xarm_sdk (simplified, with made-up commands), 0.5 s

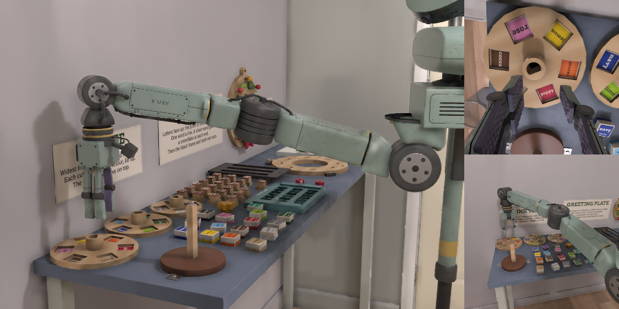R 890 175 101, -1 0 -100, -16 -99 0, 46. Camera 445 1316 450, 14 -97 -19, -99 -14 0
arm.set_servo_cartesian([889.6, 175.0, 101.1, -179.9, 0.7, -9.1])
arm.set_gripper_position(324)

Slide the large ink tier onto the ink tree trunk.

arm.set_servo_cartesian([905.2, 186.0, 82.3, -179.8, 0.3, -9.3])
